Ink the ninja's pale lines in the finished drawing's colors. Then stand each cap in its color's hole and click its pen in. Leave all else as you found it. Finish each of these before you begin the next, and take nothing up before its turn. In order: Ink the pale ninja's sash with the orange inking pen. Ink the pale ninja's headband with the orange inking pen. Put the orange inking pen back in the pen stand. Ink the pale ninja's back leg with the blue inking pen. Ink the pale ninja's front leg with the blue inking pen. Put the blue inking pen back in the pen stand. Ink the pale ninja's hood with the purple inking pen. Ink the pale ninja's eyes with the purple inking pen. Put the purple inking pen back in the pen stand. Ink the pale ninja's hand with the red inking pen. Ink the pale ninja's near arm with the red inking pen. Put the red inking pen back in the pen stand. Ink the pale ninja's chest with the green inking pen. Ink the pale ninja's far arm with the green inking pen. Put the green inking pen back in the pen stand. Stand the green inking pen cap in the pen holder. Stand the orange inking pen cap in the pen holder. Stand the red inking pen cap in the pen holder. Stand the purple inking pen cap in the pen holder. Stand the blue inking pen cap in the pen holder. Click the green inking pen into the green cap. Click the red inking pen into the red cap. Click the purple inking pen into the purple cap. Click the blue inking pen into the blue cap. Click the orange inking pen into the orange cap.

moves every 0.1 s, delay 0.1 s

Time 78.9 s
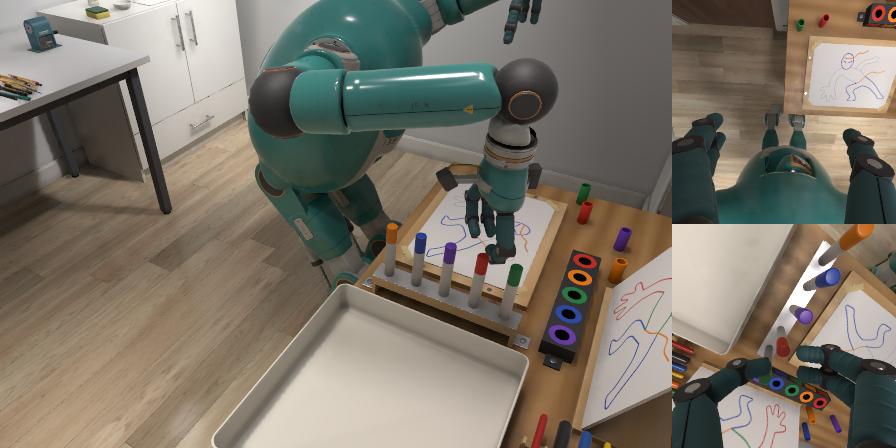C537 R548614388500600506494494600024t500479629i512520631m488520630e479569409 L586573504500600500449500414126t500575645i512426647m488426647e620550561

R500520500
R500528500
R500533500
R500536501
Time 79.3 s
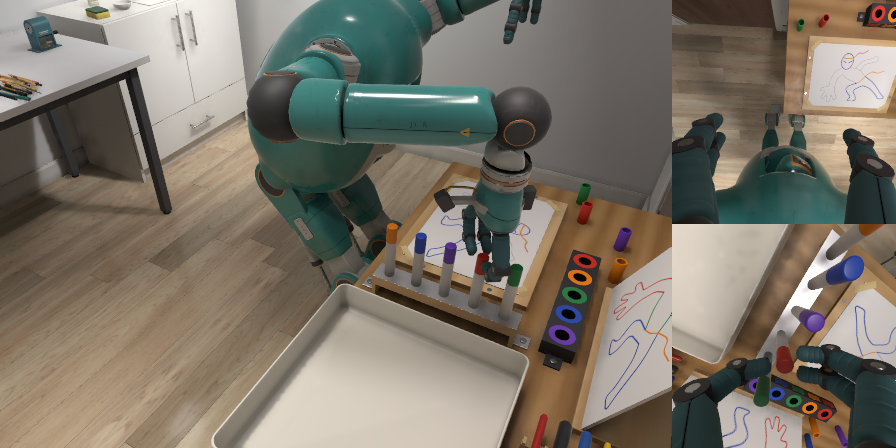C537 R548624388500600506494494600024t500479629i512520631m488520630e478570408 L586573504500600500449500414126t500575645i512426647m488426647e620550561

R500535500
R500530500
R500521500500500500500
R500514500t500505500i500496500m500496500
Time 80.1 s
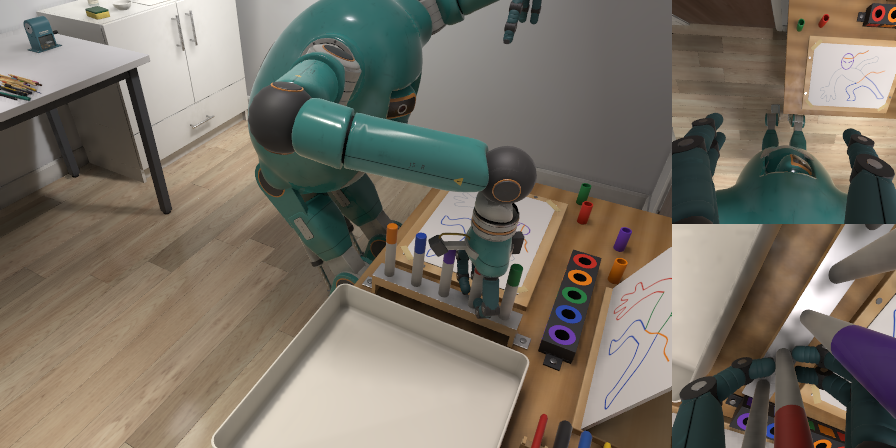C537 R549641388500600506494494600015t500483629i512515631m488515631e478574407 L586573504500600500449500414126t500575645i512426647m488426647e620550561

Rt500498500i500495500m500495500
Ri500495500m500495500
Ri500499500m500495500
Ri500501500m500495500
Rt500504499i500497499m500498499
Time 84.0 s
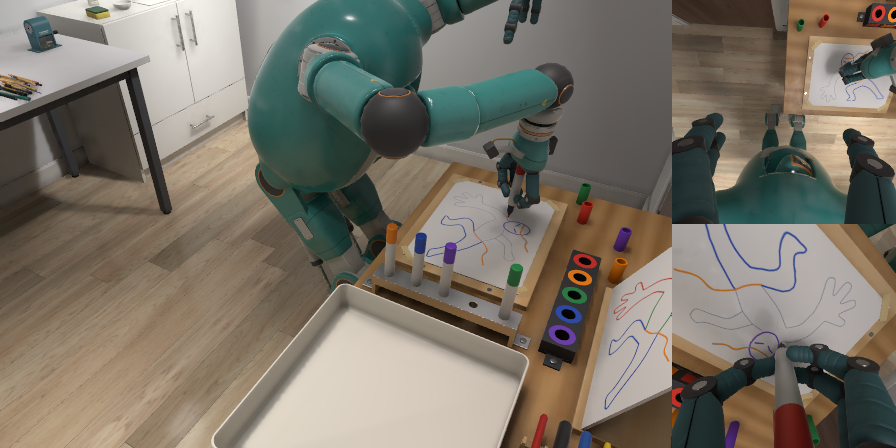C537 R581637450498600509485491598007t500485629i512510632m488507631e516578409 L586573504500600500449500414126t500575645i512426647m488426647e620550561

R500505500
R500504500
R500502501
R500502502t500513492i500486491
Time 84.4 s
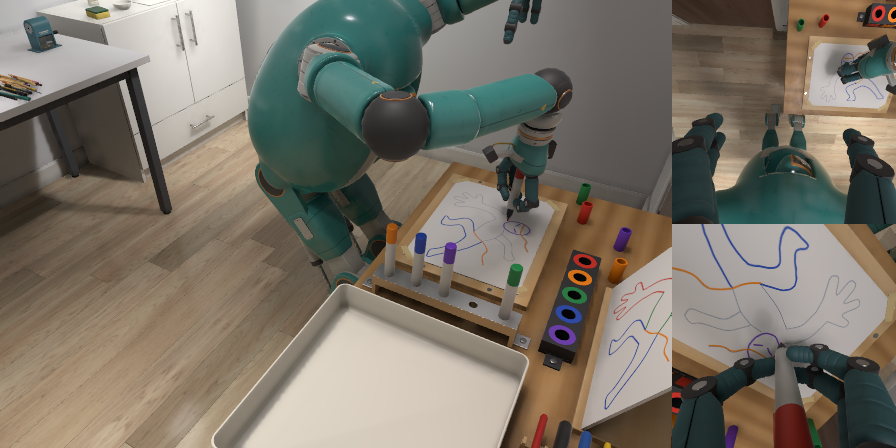C537 R581639450498600509485491598007t500485629i512510632m488507631e516579409 L586573504500600500449500414126t500575645i512426647m488426647e620550561

R500502505t500515491i500485490m500490494
R500502509t500516490i500483489m500489493
R500502512t500517489i500483488m500488492
R499502513
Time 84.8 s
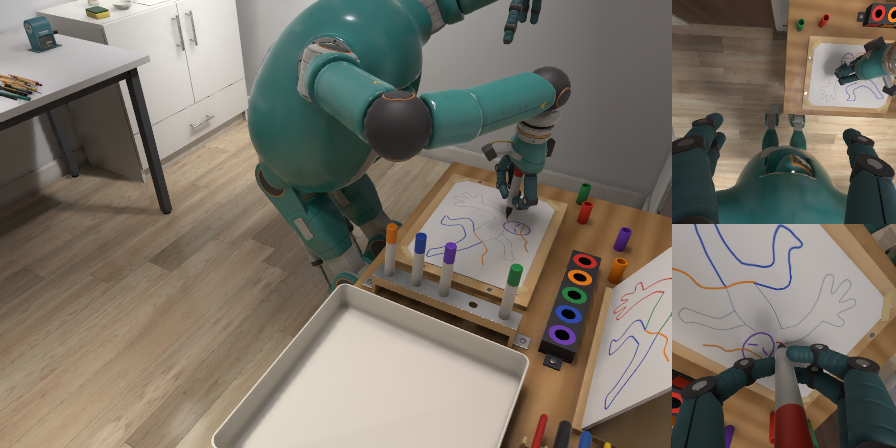C537 R581639453498600509485491598007t500485629i512510632m488507631e517579409 L586573504500600500449500414126t500575645i512426647m488426647e620550561

R497502513
R494502513
R493502513
R492502513
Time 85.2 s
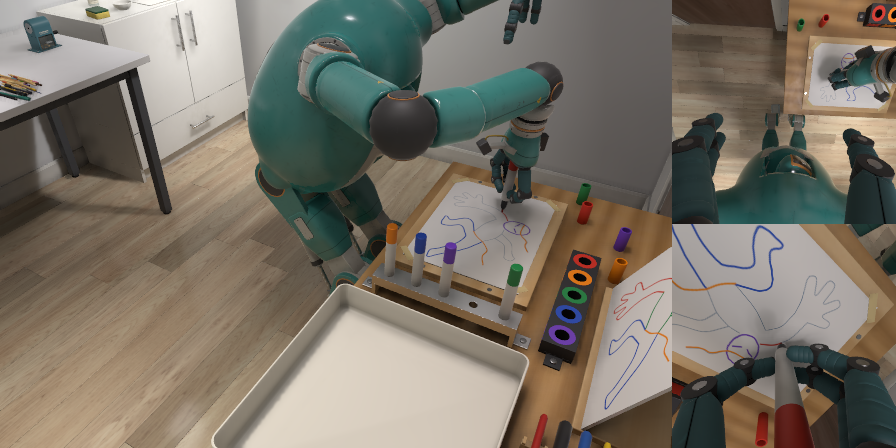C537 R579639458498600508485491598007t500485629i512510632m488507631e519579410 L586573504500600500449500414126t500575645i512426647m488426647e620550561

R490502512
R488502511e499495500
R487502510e497495500
R488502508e496500500
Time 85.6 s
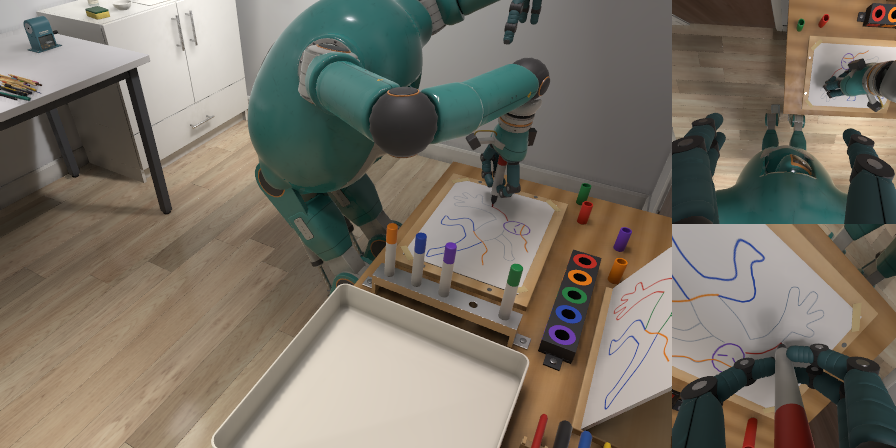C537 R575639463499600508485492598007t500485629i512510632m488507631e519578410 L586574504500600500449500414126t500575645i512426647m488426647e620550561

R490502507
R493502506
R496502506
R499502508
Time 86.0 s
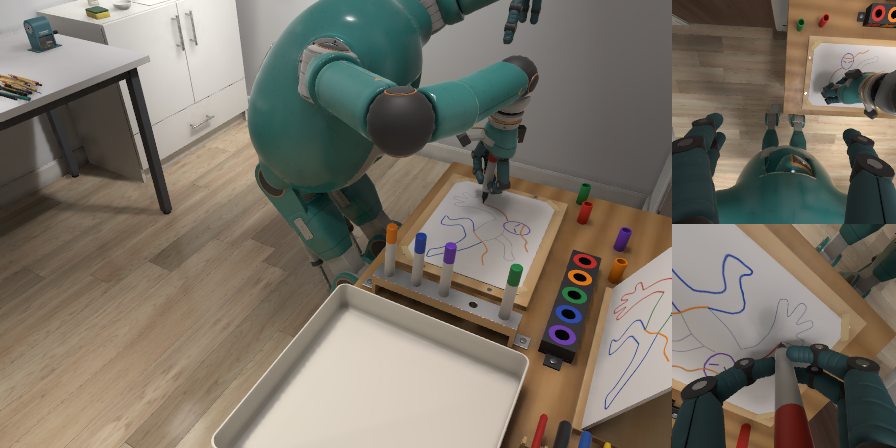C537 R572639466499600508485491598007t500485629i512510632m488507631e518577410 L586573504500600500449500414126t500575645i512426647m488426647e620550561

R502501510
R503501512
R503502513
R501501511
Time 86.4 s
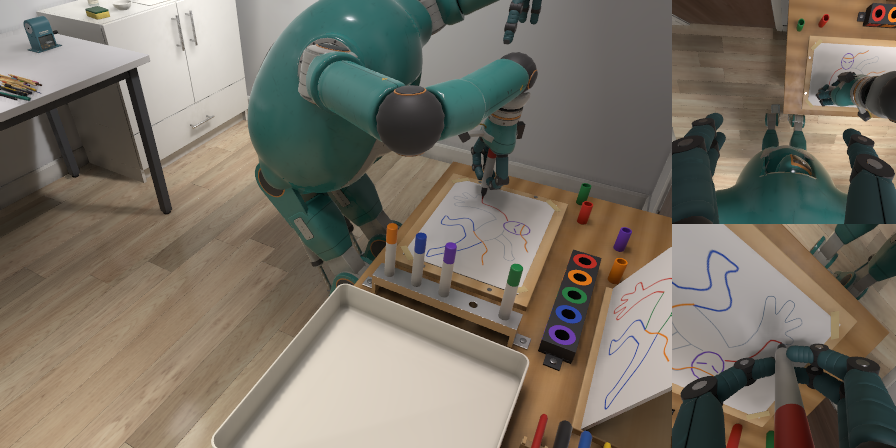C537 R573639470498600508485491598007t500485629i512511632m488507631e522578411 L586573504500600500449500414126t500575645i512426647m488426647e620550561

R500501509
R498502506
R495502504
R494501502
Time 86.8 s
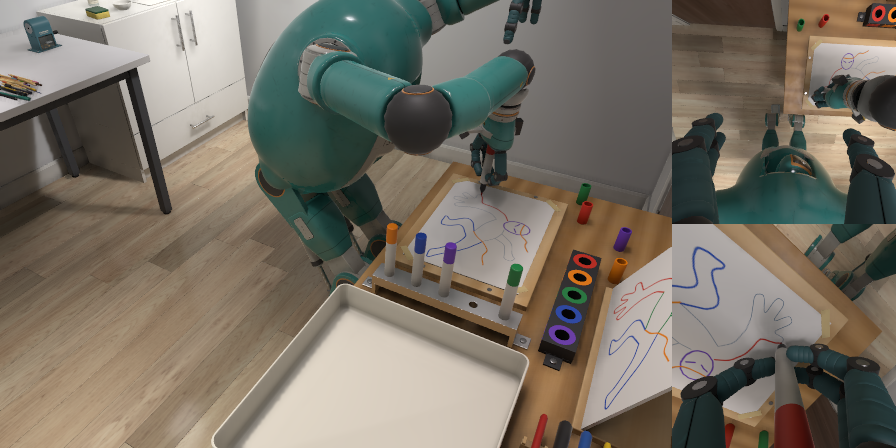C537 R573639473498600508485491598007t500485629i512510632m488507631e525578412 L586573504500600500449500414126t500575645i512426647m488426647e620550561

R494501499i500482487m500489493
R495502496
R495501493
R495501492
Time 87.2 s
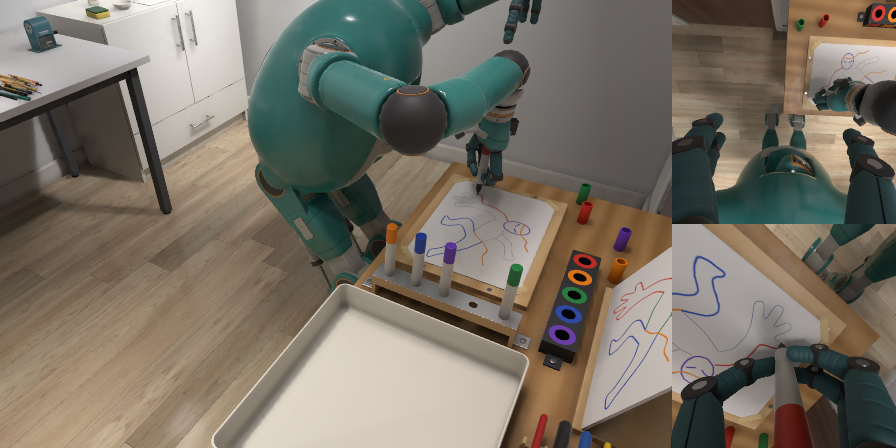C537 R571639473499600509485491598007t500485629i512511632m488507631e523578411 L586573504500600500449500414126t500575645i512426647m488426647e620550561

R496502494
R496501497t500515490i500483488m500490494
R496501500t500517489i500482487m500489494
R495502504
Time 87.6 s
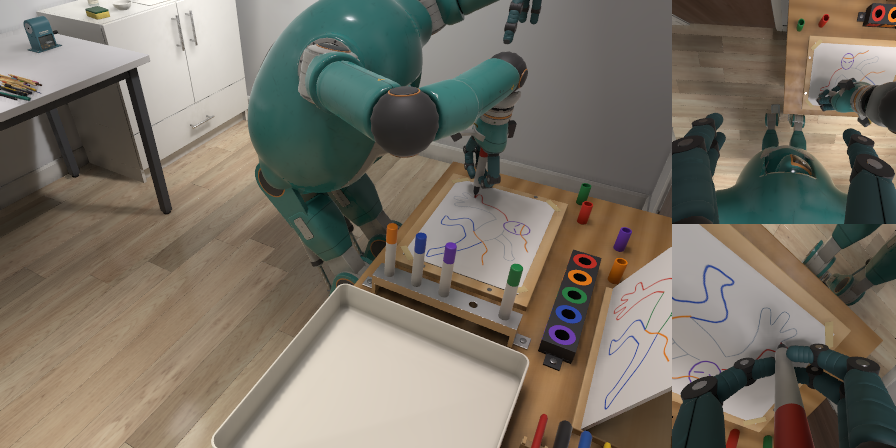C537 R569639471499600509485491598007t500485629i512510632m488507631e520578410 L586573504500600500449500414126t500575645i512426647m488426647e620550561

R495502508
R494501511
R494502511
R494502508
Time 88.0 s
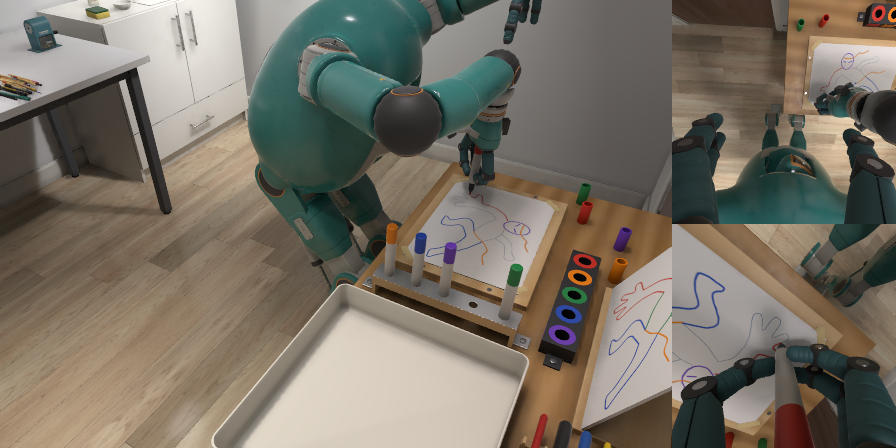C537 R567639474499600508485491598007t500485629i512510632m488507631e521578410 L586573504500600500449500414126t500575645i512426647m488426647e620550561

R494501505
R494501502
R494502499
R495502497
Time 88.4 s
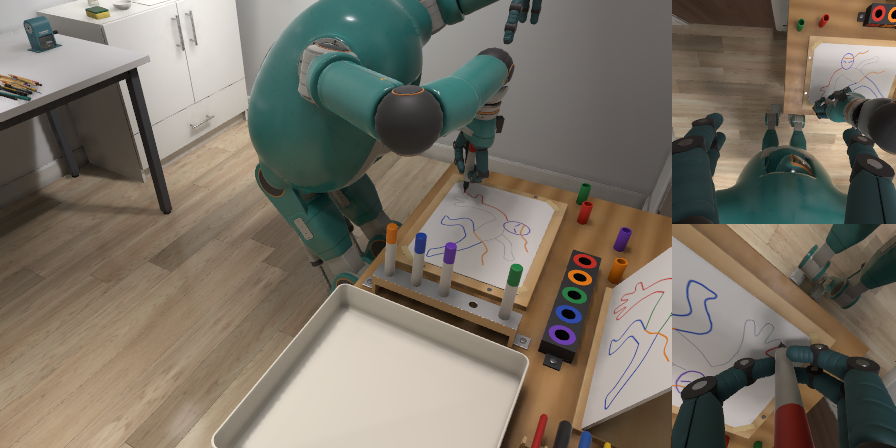C537 R565639476499600508485491598007t500485629i512511632m488507631e521577411 L586573504500600500449500414126t500575645i512426647m488426647e620550561

R497501495
R501501493
R504501491e495498498
R505501490e495498498
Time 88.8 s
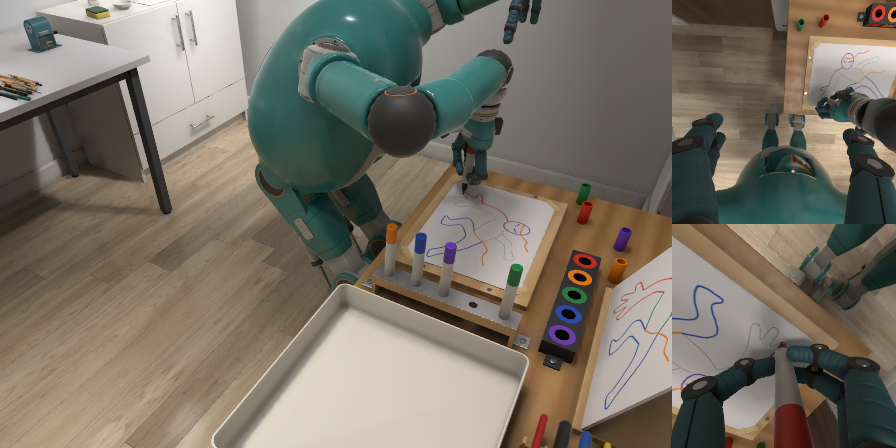C537 R564639474498600509485491598007t500485629i512511632m488507631e519577410 L586573504500600500449500414126t500575645i512426647m488426647e620550561

R504501492e496499499
R501501494t500515490i500483487m500490495
R500501495t500517489i500482486m500489494
hold
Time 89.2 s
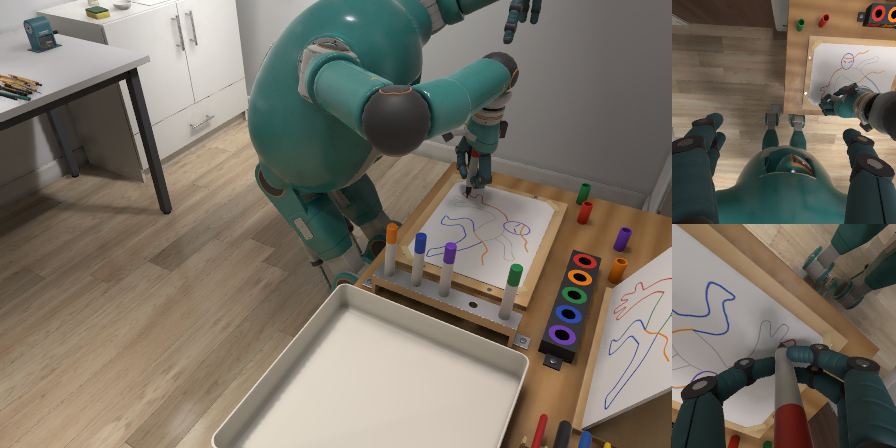C537 R565639470498600509485491598007t500485629i512511632m488507631e517577409 L586573504500600500449500414126t500575645i512426647m488426647e620550561

hold
hold
R497501501
R495501502
R492501504
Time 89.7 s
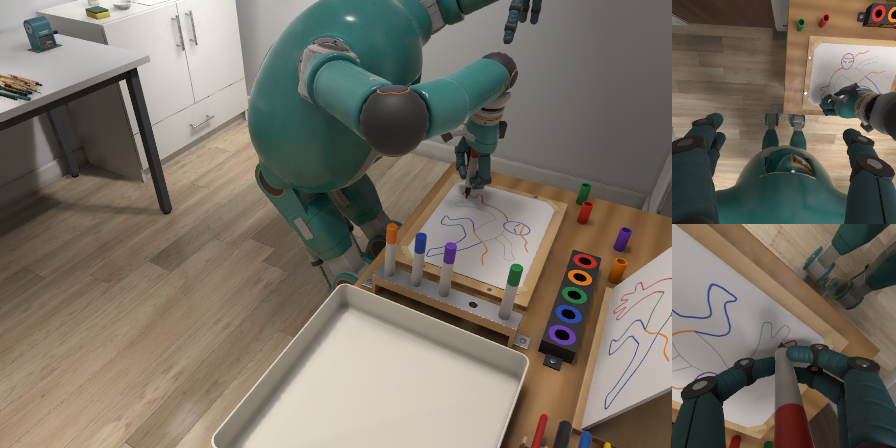C537 R564639470498600509485491598007t500485629i512511632m488507631e516577409 L586573504500600500449500414126t500575645i512426647m488426647e620550561

R490501505
R490501505
R491501505
R493501502
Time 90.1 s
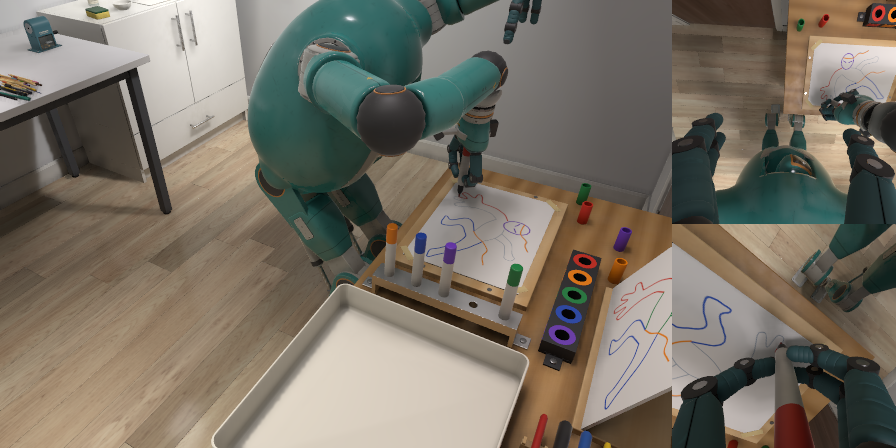C537 R561639472499600509485491598007t500485629i512511632m488507631e515576409 L586573504500600500449500414126t500575645i512426647m488426647e620550561

R494501499
R495501496
R497501494
R500501494
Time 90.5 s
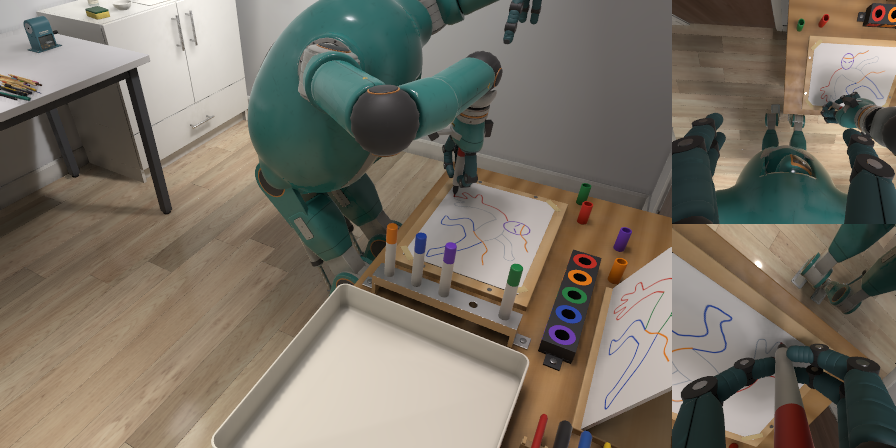C537 R558639471499600509485491598007t500485629i512511632m488507631e513576408 L586573504500600500449500414126t500575645i512426647m488426647e620550561

R503501494
R507501494
R510501493
R510501494
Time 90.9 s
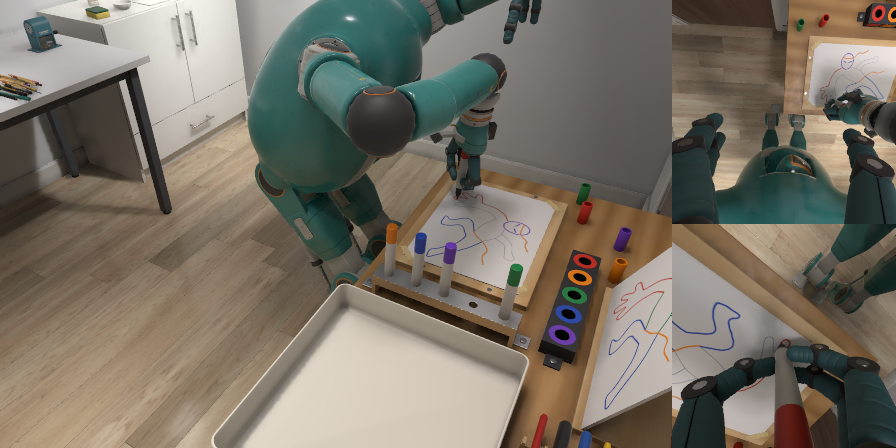C537 R559639469498600509485491598007t500485629i512511632m488507631e511576408 L586573504500600500449500414126t500575645i512426647m488426647e620550561

R507501496
R504501496
R501501496
R498501498
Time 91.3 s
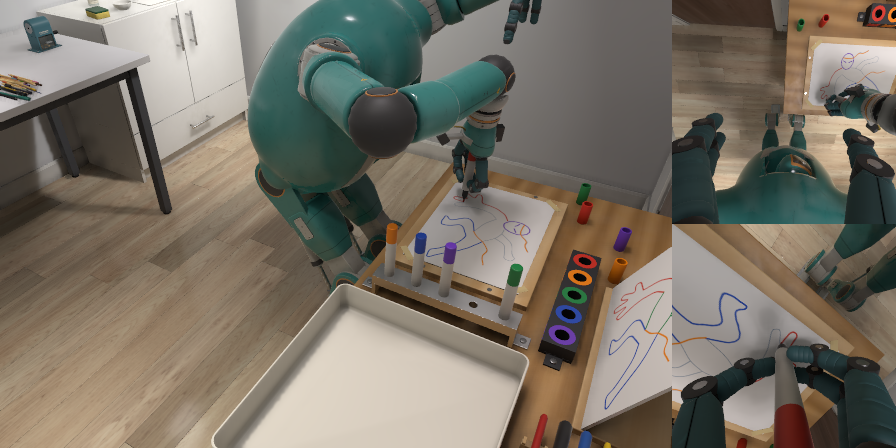C537 R562639467498600509485491598007t500485629i512511632m488507631e512577408 L586573504500600500449500414126t500575645i512426647m488426647e620550561

R495501499
R491501500
R489501500
R490501499
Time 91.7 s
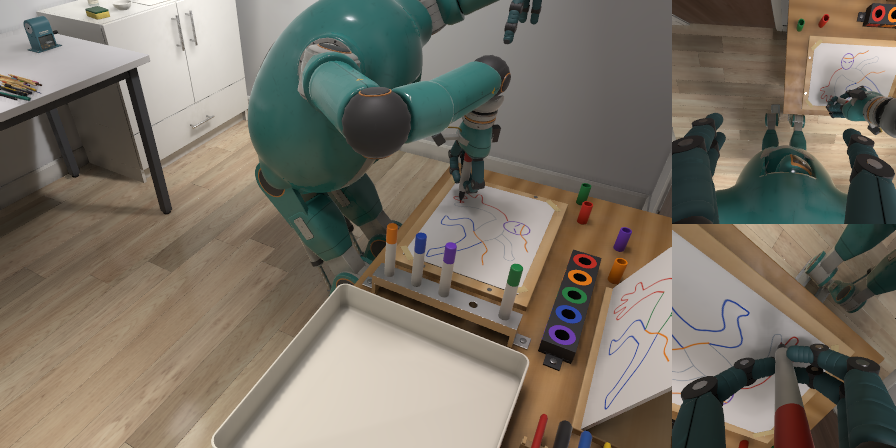C537 R560639466498600509485491598007t500485629i512511632m488507631e510577407 L586573504500600500449500414126t500575645i512426647m488426647e620550561

R493501498
R496501496
R498501495
R500501494
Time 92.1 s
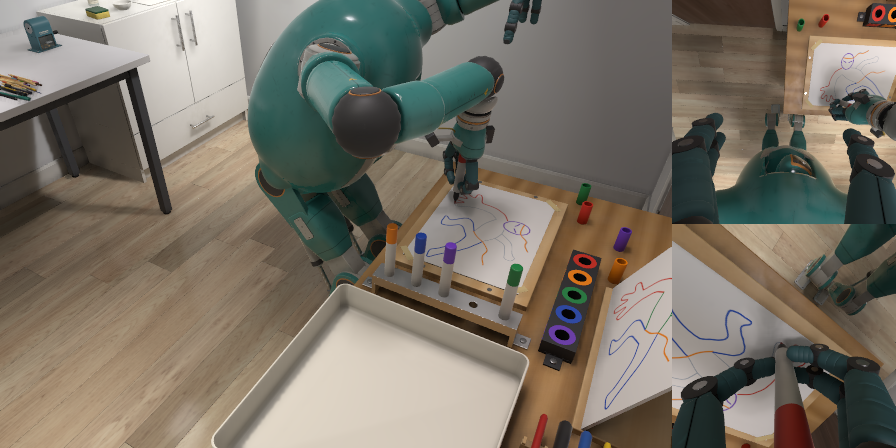C537 R557639465498600509485491598007t500485629i512511632m488507631e506576407 L586573504500600500449500414126t500575645i512426647m488426647e620550561

R503501494
R506501496
R509501498e507498502
R513501499
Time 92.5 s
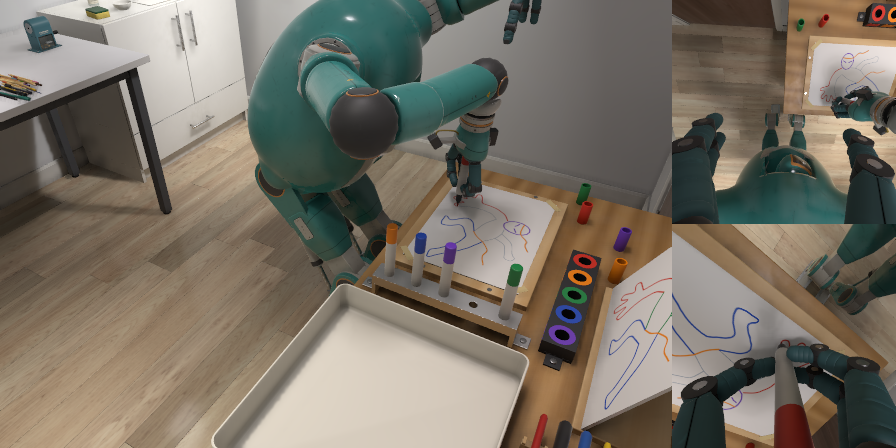C537 R558639463498600509485491598007t500485629i512511632m488507631e505576407 L586573504500600500449500414126t500575645i512426647m488426647e620550561

R515501499
R514501498t500515490m500491496
R514501497t500517489i500481485m500490495
R513501496
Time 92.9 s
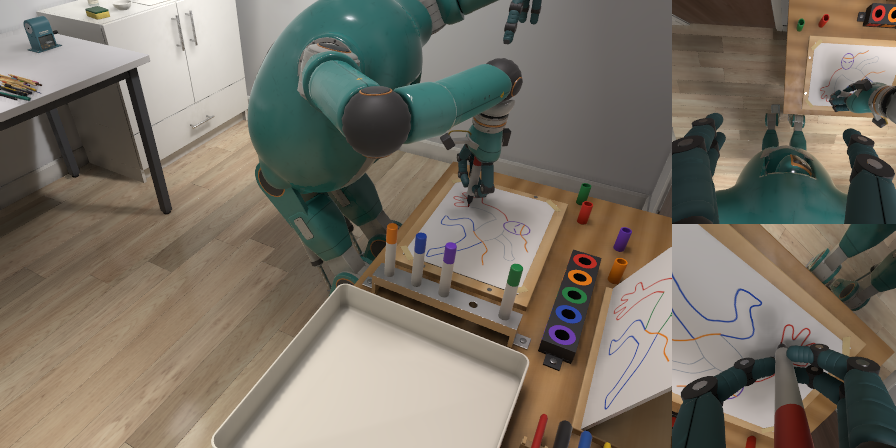C537 R565639462498600509485491598007t500485629i512511632m488507631e510576407 L586573504500600500449500414126t500575645i512426647m488426647e620550561

R512501496
R511501494
R511501493
R511501492
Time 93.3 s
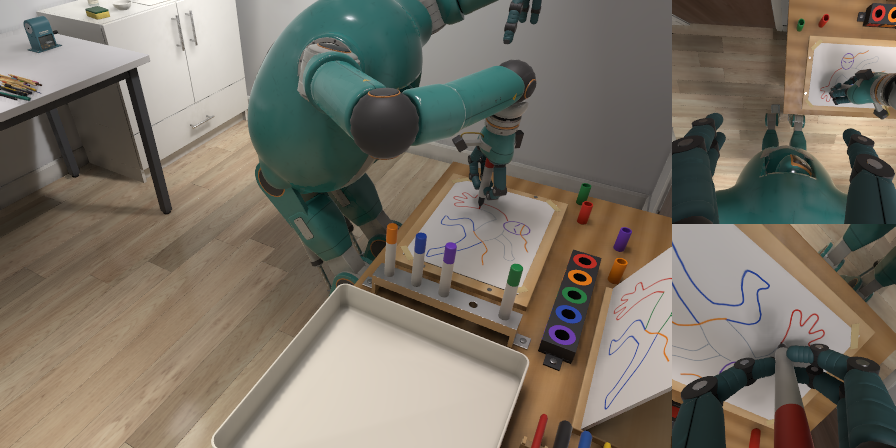C537 R569639460498600509485491598006t500485629i512511632m488507631e513577408 L586573504500600500449500414126t500575645i512426647m488426647e620550561

R511501492
R510501491
R507501489
R505501488
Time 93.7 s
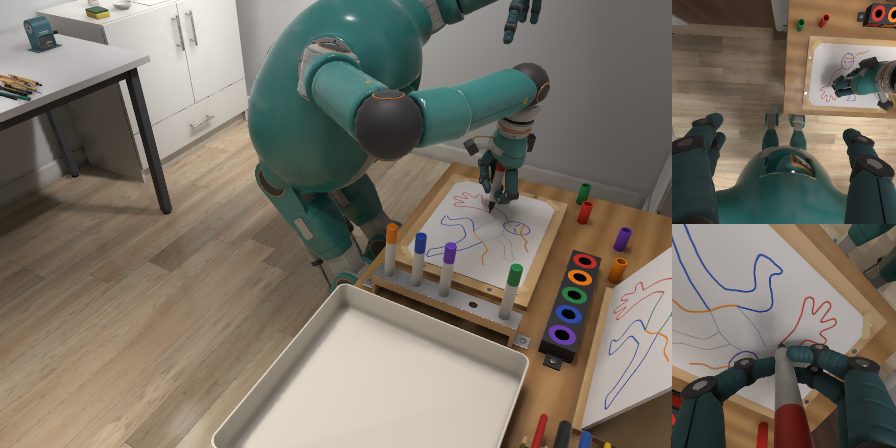C537 R574639456498600509485491598006t500485629i512511632m488507631e514578408 L586573504500600500449500414126t500575645i512426647m488426647e620550561

R504501488
R503501490
R502501493
hold
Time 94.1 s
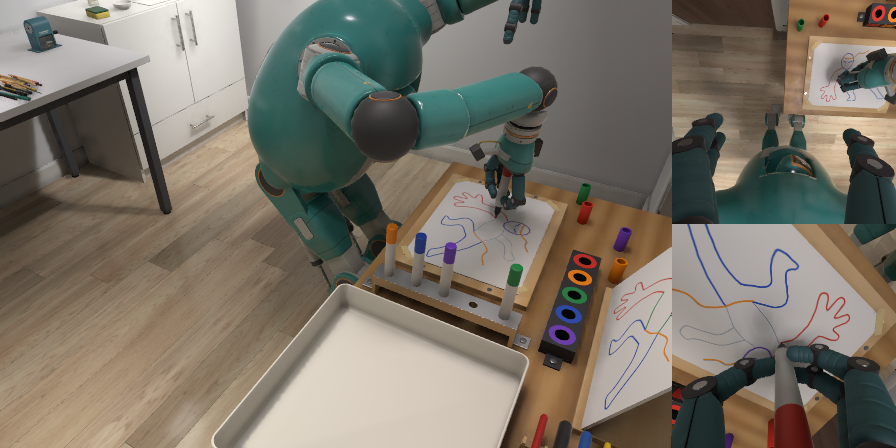C537 R575639452498600509485491598006t500485629i512511632m488507631e513578408 L586573504500600500449500414126t500575645i512426647m488426647e620550561

hold
hold
R499497499
R499491498
R497483494t500515489i500482485m500492496
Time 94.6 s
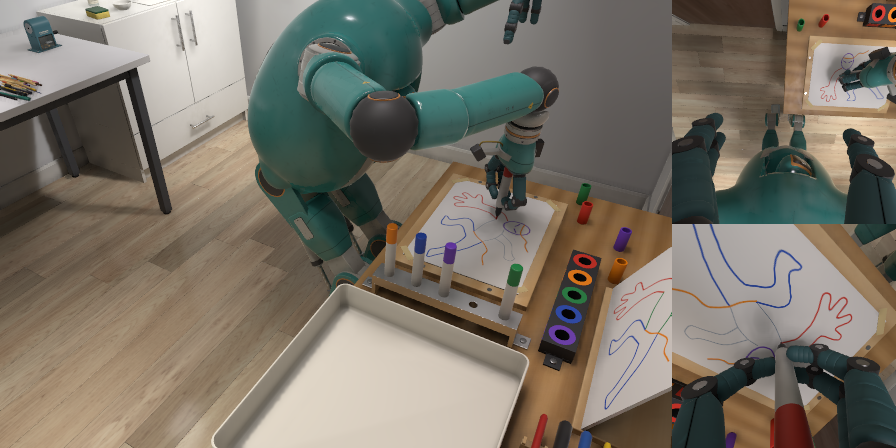C537 R575638451498600509485491598006t500485629i512511632m488507631e512578408 L586573504500600500449500414126t500575645i512426647m488426647e620550561

R492480486t500512493i500485488m500495498
R484485473499501499500e472488497
R478492461499502499500
R475495456499503500500t500512492
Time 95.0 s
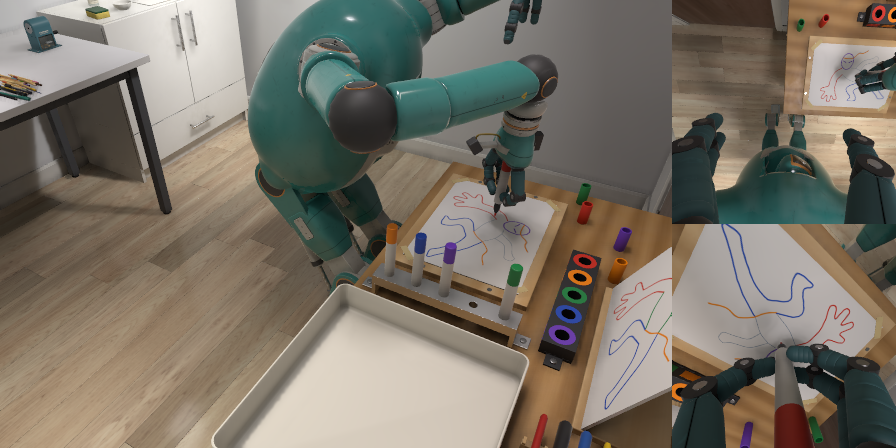C537 R570632443499600508486492599007t500485629i512510632m488507631e505574407 L587574504500600500449500414126t500575645i512426647m488426647e620550561

R475495456
R475496456499502500500
R474496455499503500500
R474496455499503500500
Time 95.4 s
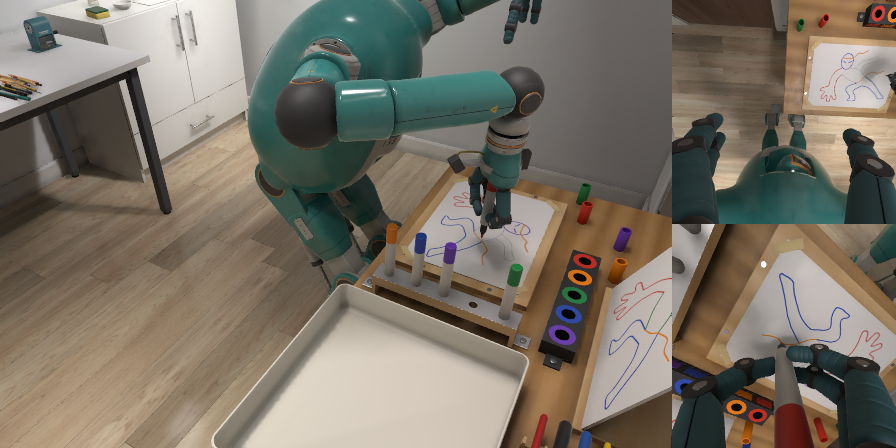C537 R560630426499600508489492599007t500485629i512510632m488507631e487572407 L586573504500600500449500414126t500575645i512426647m488426647e620550561

R476495456499502500500
R481496455499501500500
R487498455499501500500
R495499456499501500500
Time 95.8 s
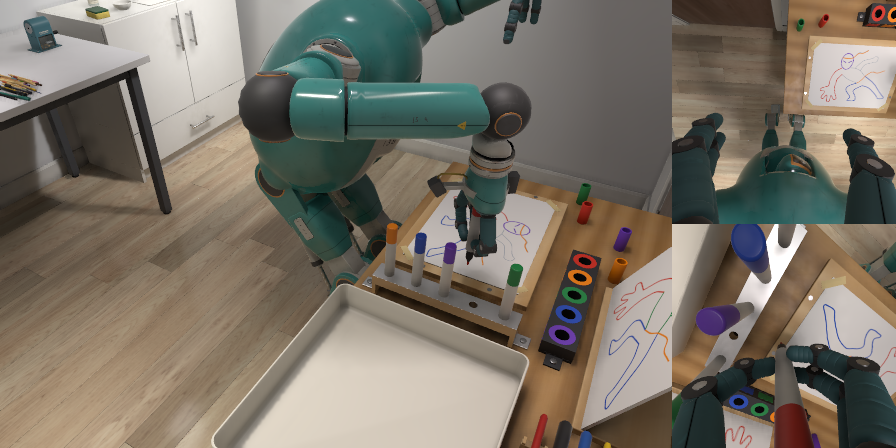C537 R549628404500600507492493599007t500485629i512510632m488507631e475571409 L586573504500600500449500414126t500575645i512426647m488426647e620550561

R501502460t500513492i500484487m500494498
R503510472e509501498
R502518486t500515491i500483486m500493497
R501519495t500514491
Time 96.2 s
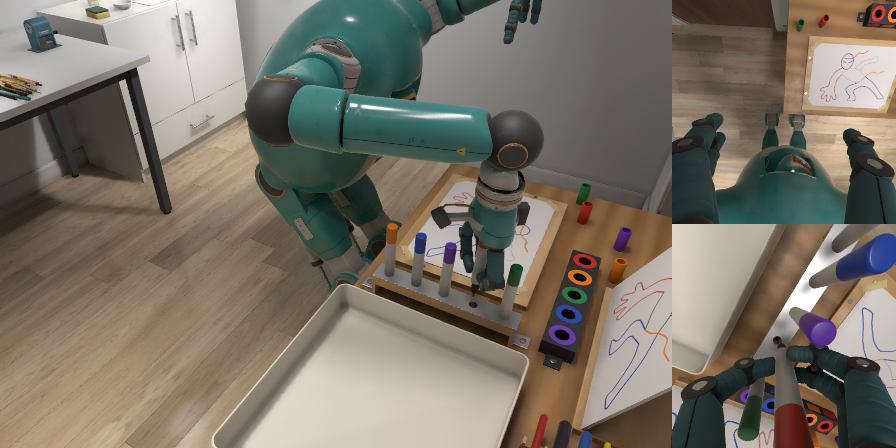C537 R549630389500600507493493599007t500485629i512510632m488507631e477572408 L586573504500600500449500414126t500575645i512426647m488426647e620550561

R500519499t500512492i500484487m500495498
R500516500
R500513501
R500510501
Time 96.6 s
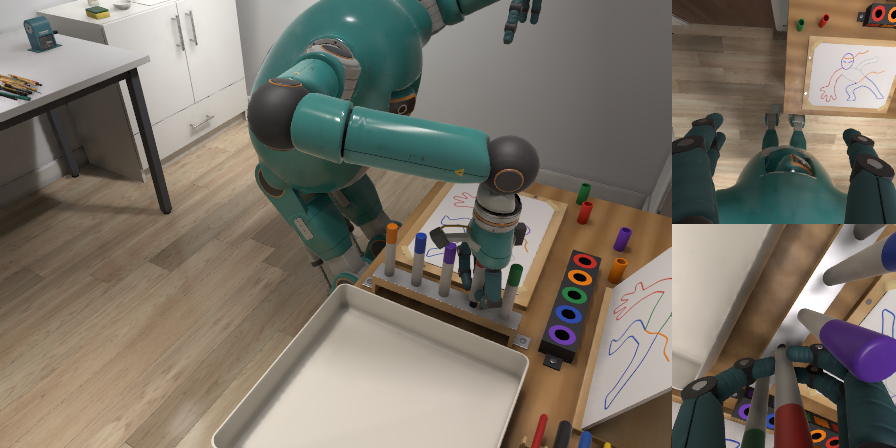C537 R549638388500600507493493600007t500485629i512510632m488507631e478573408 L586573504500600500449500414126t500575645i512426647m488426647e620550561

R500508500
hold
R500501500
R500500500
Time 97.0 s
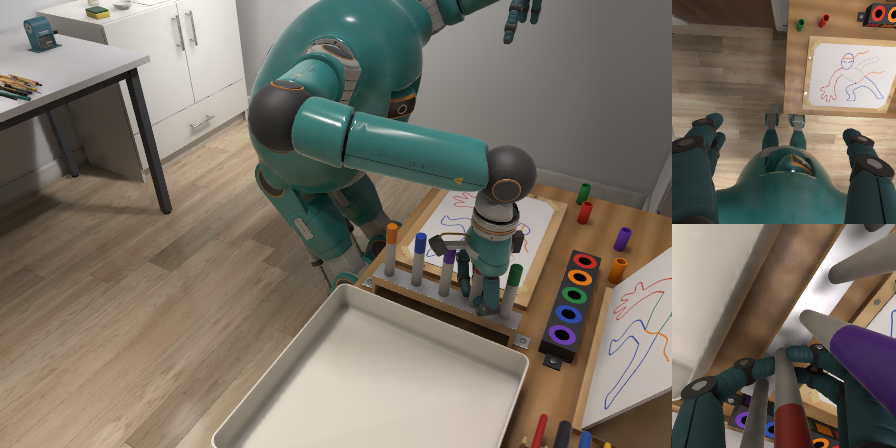C537 R549641388500600506493494600007t500485629i512510632m488507631e478574408 L586573504500600500449500414126t500575645i512426647m488426647e620550561

hold
Rt500509495i500488491m500497499
Rt500503498i500496497m500499500
Rt500499500i500501500m500501500
Rt500498500i500502500m500502500
Rt500496500i500504500m500504500
Rt500496500i500505500m500504500
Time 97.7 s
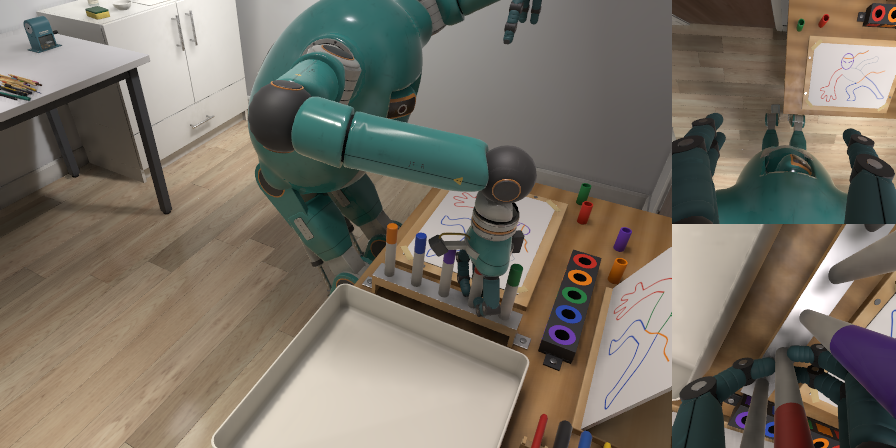C537 R549641388500600506493494600009t500484630i512512632m488508632e478574408 L586573504500600500449500414126t500575645i512426647m488426647e620550561

Rt500493500i500509499m500513499
Rt500497500i500506499m500510499
Rt500499500m500507499
hold
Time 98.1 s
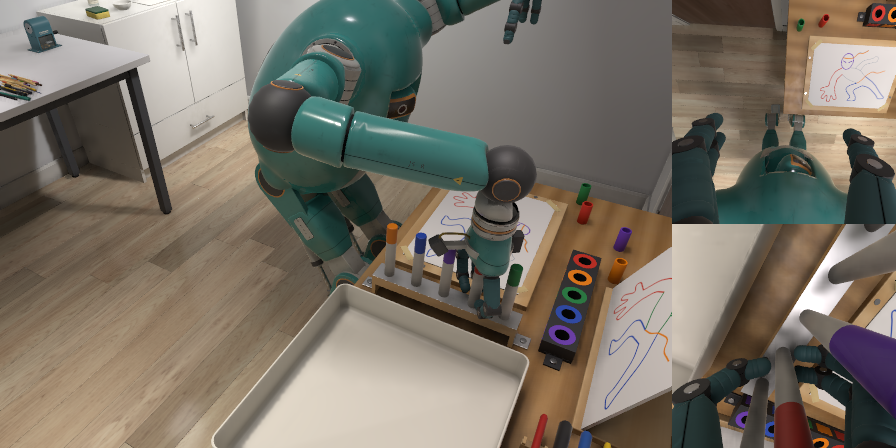C537 R549641388500600506493494600023t500478630i512519631m488518631e478574408 L586573504500600500449500414126t500575645i512426647m488426647e620550561

Rt500501500
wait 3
R500499500
R500495500
R500489500
R500479500
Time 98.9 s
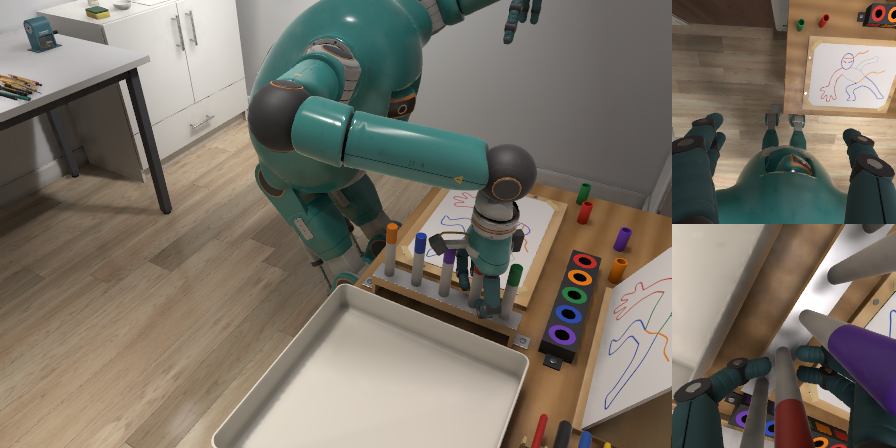C537 R549641388500600506493494600024t500479630i512520631m488520631e478574408 L586573504500600500449500414126t500575645i512426647m488426647e620550561

R500469500
R501462500
R500459500
R500456500
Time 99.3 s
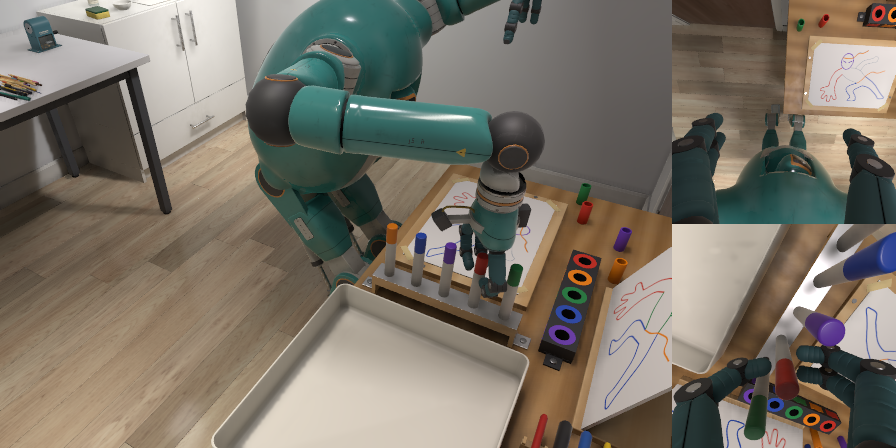C537 R549630388500600506493494600024t500479630i512520631m488520631e478571408 L586573504500600500449500414126t500575645i512426647m488426647e620550561

R502459499
R512477493
R522496486500501501500
R522505486
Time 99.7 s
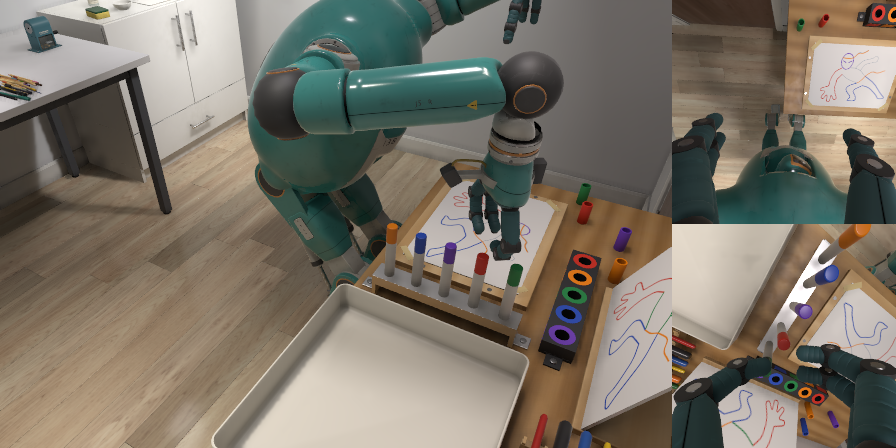C537 R550612387500600506493494600024t500479630i512520631m488520631e482570408 L586573504500600500449500414126t500575645i512426647m488426647e620550561

R515506491e517500499
R509504494499500500500
R505501497
R503502498
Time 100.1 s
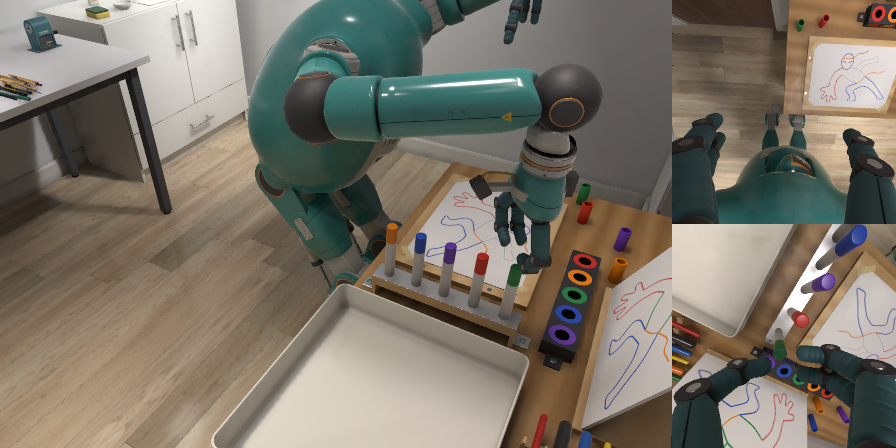C537 R558613382499600506494494600024t500479630i512520631m488520631e491570407 L586573504500600500449500414126t500575645i512426647m488426647e620550561

hold
hold
hold
hold
R500504500
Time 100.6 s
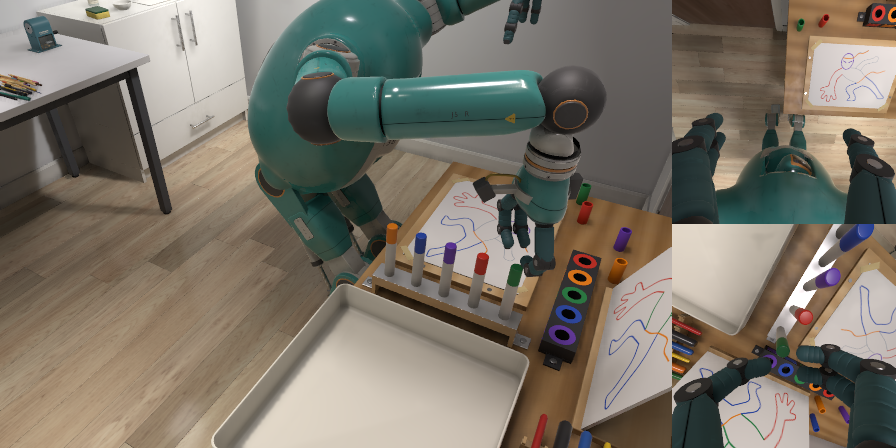C537 R558614382499600506494494600024t500479630i512520631m488520631e491571407 L586573504500600500449500414126t500575645i512426647m488426647e620550561

R500510500
R500519500
R500528500
R500534500
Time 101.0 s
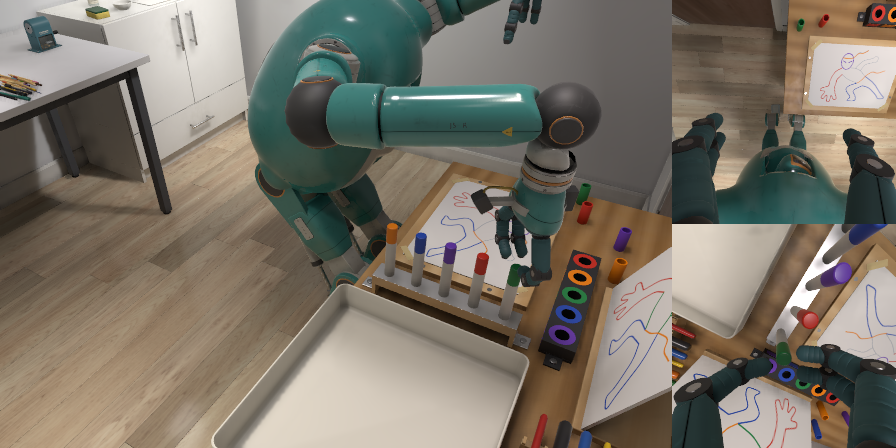C537 R559620382499600506494494600024t500479630i512520631m488520631e491572407 L586573504500600500449500414126t500575645i512426647m488426647e620550561

R500537500
R500534500
R500530501
R500522501
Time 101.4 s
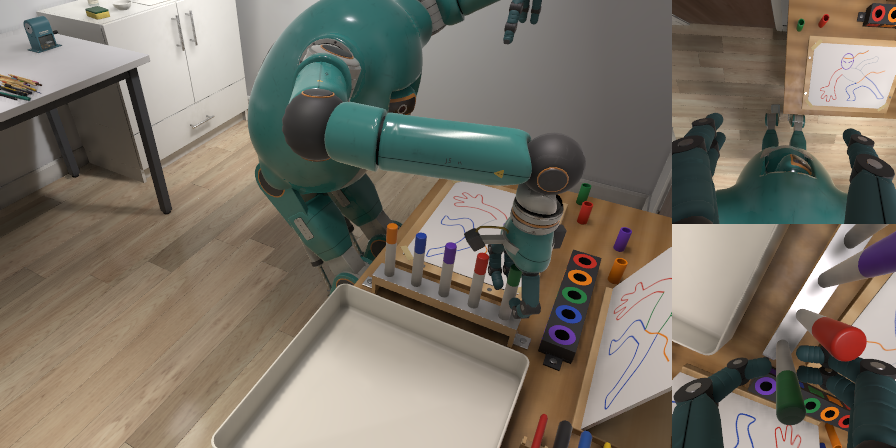C537 R559635382499600506494494600024t500479630i512520631m488520631e490576406 L586573504500600500449500414126t500575645i512426647m488426647e620550561

R500514500t500504500i500496500m500496500
R500509500t500505500i500495500m500495500
R500507500i500495500m500495500
R500504500t500503500i500495500m500495500
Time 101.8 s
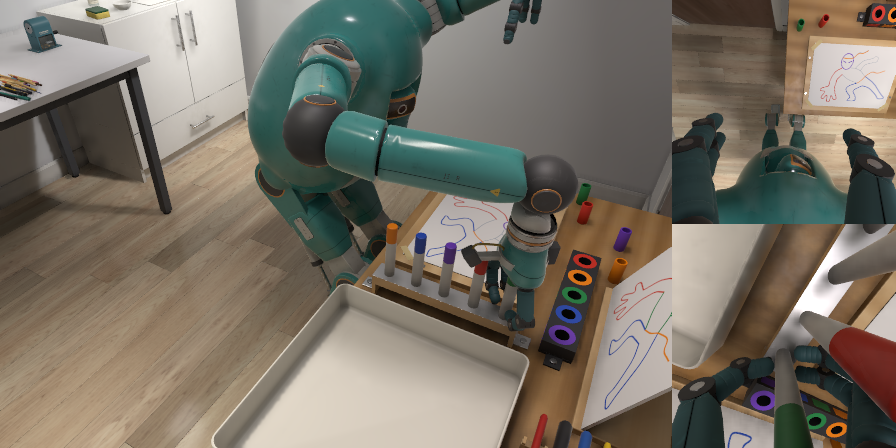C537 R559641382500600506494494600017t500483630i512517631m488516631e490578405 L586573504500600500449500414126t500575645i512426647m488426647e620550561

Rt500503500i500495500m500495500
Rt500498500i500495500m500495500
Ri500495500m500495500
Ri500495500m500495500
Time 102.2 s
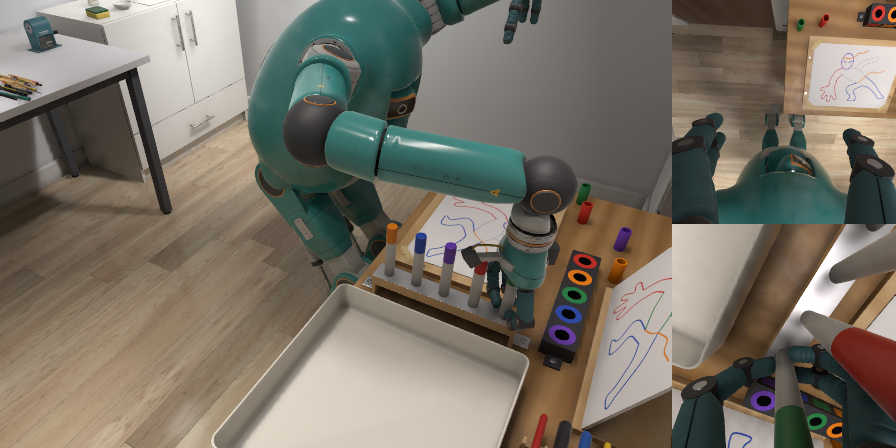C537 R559641382500600506494494600011t500483630i512511631m488511631e490578405 L586573504500600500449500414126t500575645i512426647m488426647e620550561

Ri500500499m500495500
Rt500505498i500497498m500498498
Rt500512494i500492495m500493495
Rt500517490i500487492m500489492
R499503499t500516490i500486491m500487491
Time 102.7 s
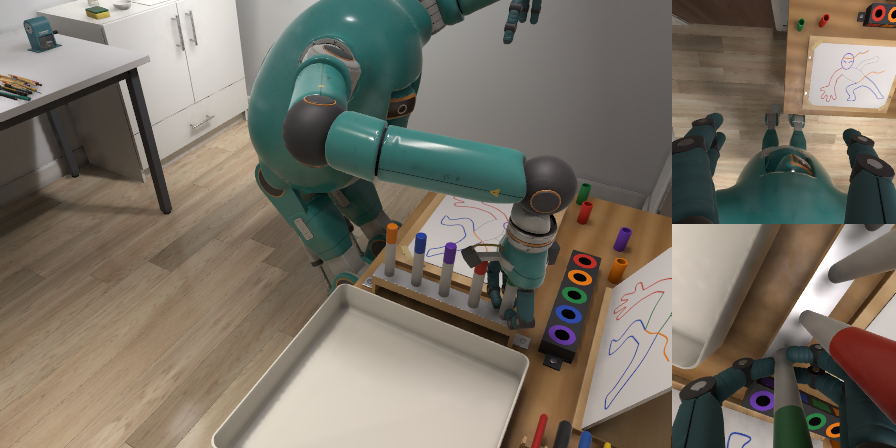C537 R559641382500600506494494600008t500484629i512510631m488509631e490578405 L586573504500600500449500414126t500575645i512426647m488426647e620550561

R499502499t500517490i500484491m500486491
R499498499
R499492499
R500481500t500515490e501492501
R500472502t500512492i500487492m500489493e499489502
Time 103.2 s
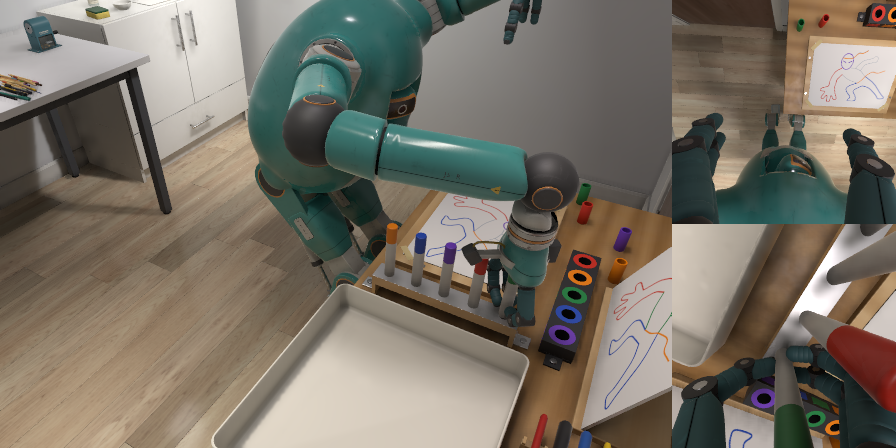C537 R559639382499600506494494600007t500485630i512510631m488509631e489578405 L586573504500600500449500414126t500575645i512426647m488426647e620550561

R499471512
R499477524
R500487536
R502496546
